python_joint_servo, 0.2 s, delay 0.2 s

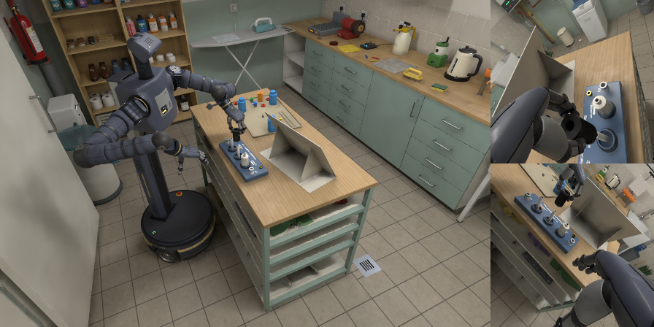R joints 128 89 -117 111 115 -68 -36, 432 -363 1093, 0 0 -100, 56 83 0, 96, tips 15 -12 123, 21 106 124, 4 106 125, -13 107 122, -28 104 102. L joints 68 21 -63 112 42 -97 58, 515 2 1052, 0 0 -100, -96 26 0, 32, tips 15 -21 124, 24 -68 125, 6 -68 125, -10 -42 56, -22 -42 51. Torso joints 730. Base. Camera 994 -1260 1930, -26 73 -63, 96 29 -5
right.servo_j([2.228, 1.555, -2.050, 1.939, 2.009, -1.191, -0.627])
right.gripper.move(0.096)
right.move_thumb(0.015, -0.012, 0.123)
right.move_index(0.021, 0.106, 0.124)
right.move_middle(0.004, 0.106, 0.125)
right.move_ring(-0.013, 0.107, 0.122)
right.move_little(-0.028, 0.104, 0.102)
left.servo_j([1.188, 0.359, -1.091, 1.956, 0.737, -1.701, 1.017])
left.gripper.move(0.032)
left.move_thumb(0.015, -0.021, 0.124)
left.move_index(0.024, -0.068, 0.125)
left.move_middle(0.006, -0.068, 0.125)
left.move_ring(-0.010, -0.042, 0.056)
left.move_little(-0.022, -0.042, 0.051)
torso.move(0.730)
base.move(0.000, 0.000, 0.000)

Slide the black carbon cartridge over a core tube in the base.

right.servo_j([2.227, 1.555, -2.050, 1.938, 2.009, -1.191, -0.628])
left.servo_j([1.157, 0.336, -1.277, 2.061, 0.430, -1.726, 1.093])
left.gripper.move(0.017)
left.move_thumb(0.016, -0.039, 0.120)
left.move_index(0.023, -0.060, 0.123)
left.move_middle(0.006, -0.059, 0.122)
left.move_ring(-0.011, -0.042, 0.056)
left.move_little(-0.021, -0.042, 0.051)
